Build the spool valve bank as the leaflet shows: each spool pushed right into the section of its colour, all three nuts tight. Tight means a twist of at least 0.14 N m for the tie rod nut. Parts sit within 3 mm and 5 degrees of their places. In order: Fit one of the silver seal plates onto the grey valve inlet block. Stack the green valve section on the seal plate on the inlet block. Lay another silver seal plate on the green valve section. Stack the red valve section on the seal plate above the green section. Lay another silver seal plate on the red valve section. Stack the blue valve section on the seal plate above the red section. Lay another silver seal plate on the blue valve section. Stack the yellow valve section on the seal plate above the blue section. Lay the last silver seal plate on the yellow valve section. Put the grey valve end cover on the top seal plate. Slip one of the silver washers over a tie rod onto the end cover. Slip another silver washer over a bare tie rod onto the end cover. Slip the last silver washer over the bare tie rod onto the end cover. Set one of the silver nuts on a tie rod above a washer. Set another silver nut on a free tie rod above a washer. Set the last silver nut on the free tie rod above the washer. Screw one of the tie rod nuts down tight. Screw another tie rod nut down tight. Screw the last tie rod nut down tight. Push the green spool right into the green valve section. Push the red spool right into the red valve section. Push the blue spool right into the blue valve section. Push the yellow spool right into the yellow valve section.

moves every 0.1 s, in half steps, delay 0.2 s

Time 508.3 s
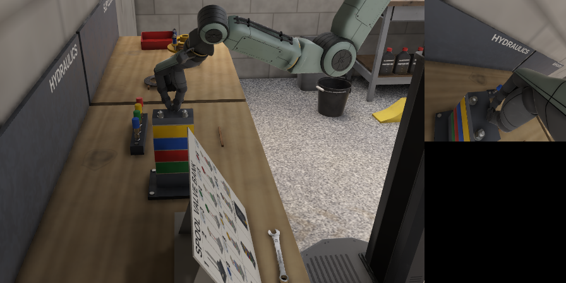C530 R474618505500600500424500565000t521542648i522567650m508554576r486552568e579585512

R502506497501536498500
R500504496500522500500t504537482
R499504497500508500500
R499504497t502537482i508463480
hold
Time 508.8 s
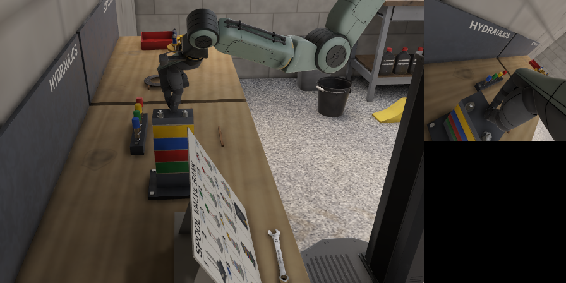C530 R474618505500600500447500585000t526543648i522568650m508554576r486552568e573582508

R498500499500500500500
Rt501537483
hold
hold
R500500500500500500500t500537483i508462480
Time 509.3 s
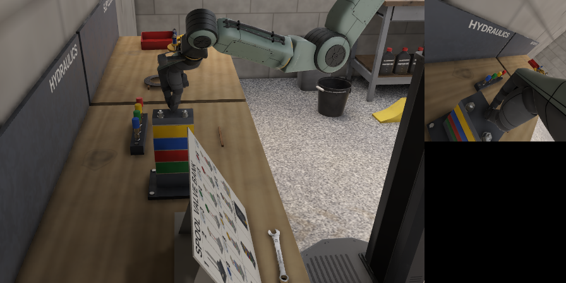C530 R474618505500600501447500585000t526543648i522567650m508554576r486552568e573581508

hold
hold
hold
Rt500535484i508464481
Rt499518494i503481493
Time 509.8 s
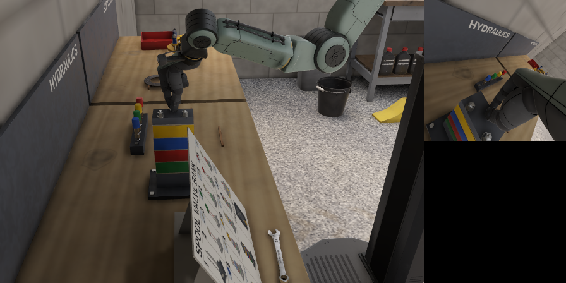C530 R474618505500600501447499585000t525543648i522567650m508554576r486552568e573581508

Rt501500500i500500501
Rt500499500i500501500
hold
Rt500500499i500500499
Rt500499499i500501499
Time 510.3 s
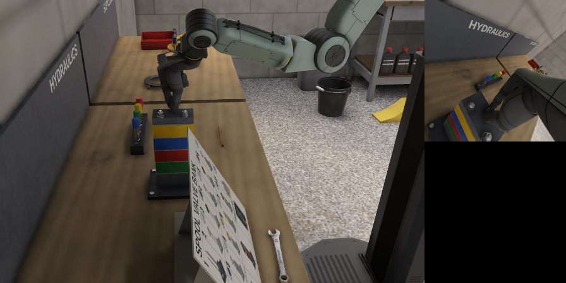C530 R474618505500600501447499585002t525541649i521570652m508554576r486552568e573581508

Rt499495500i499505499m500500501r500499501
Rt497494500i499507499m500498504r500498506
Rt495494501m500499504
Rt494495500i500502500m500499508r500499507
Rt495497501m500501506r500499506
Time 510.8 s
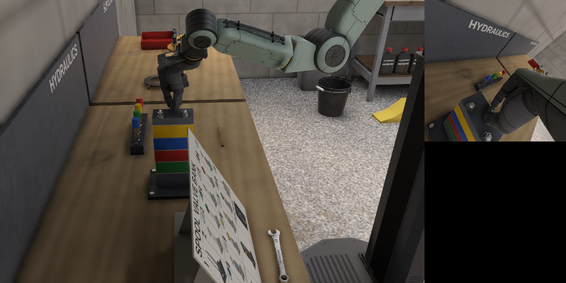C530 R474618505500600501447500585008t524537648i521574650m508553578r487551570e573581508

Rt496498500m500500504r500499505
Rt498500500m500500503r500499503
Rm500500503
Rt500501500
R500502500500488500500m499500502
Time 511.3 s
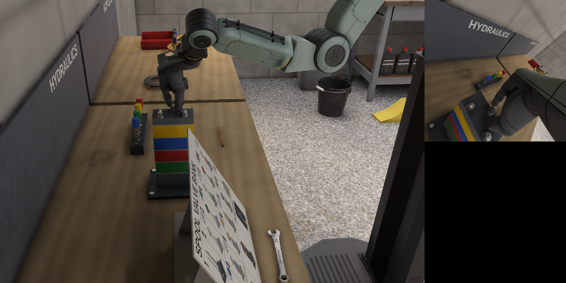C530 R474618505500600501447500585013t517533649i521576650m508553586r487549579e573581508

R500504500500466500500t501502500m499500502
R502504501500446500500
R502504504500434500500m500500501
R501504503500428500500t500501501
R500504500500426500500
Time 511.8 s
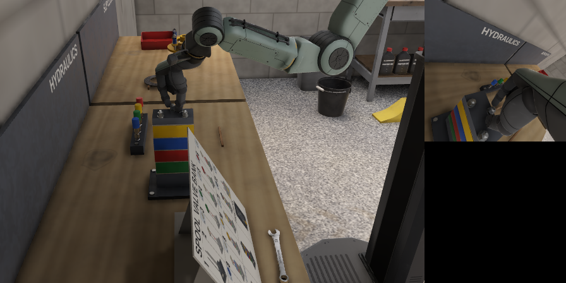C530 R474618505501600501429500570011t519535648i521576650m508553589r487548579e578584511

R500504500500428500500t499500501
R499506497497430501500t499503499i500497499
R497506493497428501500t499507498i501491498m500500497r500500498
R498506487497428501500t500508498i502490498m500499496r500500496
R498506480497428501500t499497500i500498500m500500499r500500499
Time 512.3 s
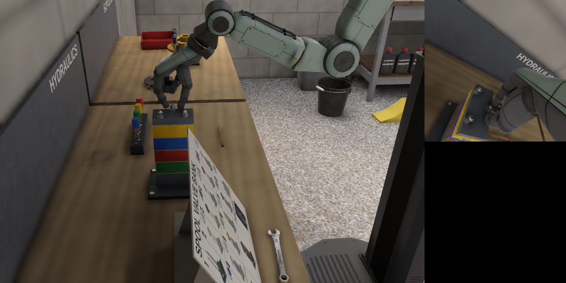C530 R474618507501600501401501511009t521537649i520578650m508553590r487548579e584589520

R502506473498426499500i500499500m500500502r500500503
R507506469497424498500
R509506466495424497500t500498501m500500502r500500502
R506506478499436497500i500502501
R500506496499452497500
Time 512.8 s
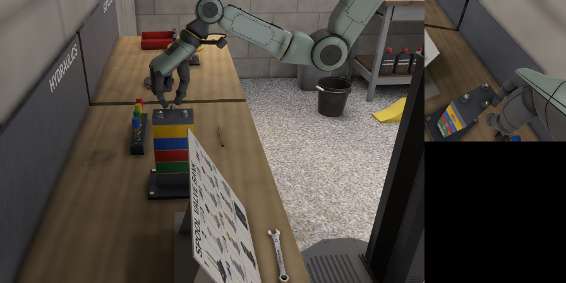C530 R473618508499600501415500447007t519537648i521574650m508552589r487548579e579586526

R498506508498474499500
R498506511i500503501
R501506505499498497500
Ri499502500
Ri499501500
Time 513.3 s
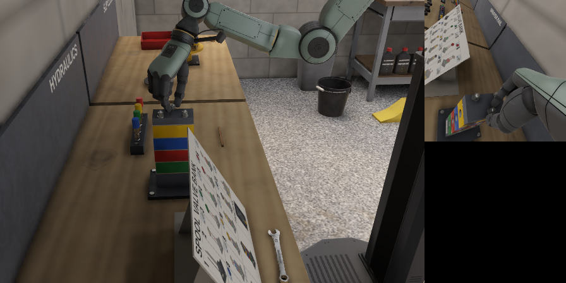C530 R474618505499600500440499420008t519537649i521576651m508552590r487548580e572582529

Rt500503500i500497500
R501508498501500498500t500506500i500495500
R500510496i501494500
R500510496502500497500t500506500i501493500
Rt500501499i501492499
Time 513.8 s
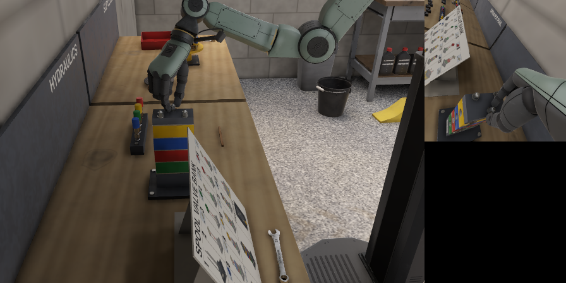C530 R474618505500600500440499420005t519539649i521575651m508552590r487548580e571582529

R503512499i501491499
Ri501492499
Rt501509498i501491497
Rt503525492i504478490m500500497r500500497
R503512502501502498500t505538484i507466482m500499496r500500496
